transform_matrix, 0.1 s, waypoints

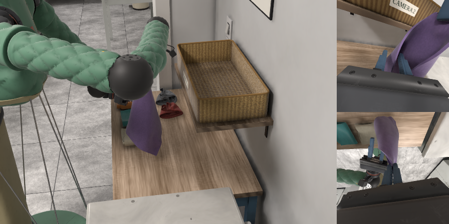R 549 -114 1152, -33 -7 -94, 22 -98 0, 4. L 562 -70 1039, 93 -32 -20, -30 -95 12, 31. Base. Camera 495 -1550 1871, 9 85 -52, 99 -12 -3
right matrix: 0.918 0.220 -0.331 0.549 0.208 -0.976 -0.071 -0.114 -0.339 -0.003 -0.941 1.152; gripper: 0.004
left matrix: 0.229 -0.297 0.927 0.562 0.055 -0.947 -0.317 -0.070 0.972 0.124 -0.201 1.039; gripper: 0.031
base: 0.000 0.000 0.000

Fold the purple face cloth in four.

right matrix: 0.917 0.223 -0.331 0.549 0.210 -0.975 -0.073 -0.114 -0.339 -0.003 -0.941 1.152; gripper: 0.000
left matrix: 0.242 -0.234 0.941 0.552 0.052 -0.966 -0.254 -0.065 0.969 0.110 -0.222 1.012; gripper: 0.027
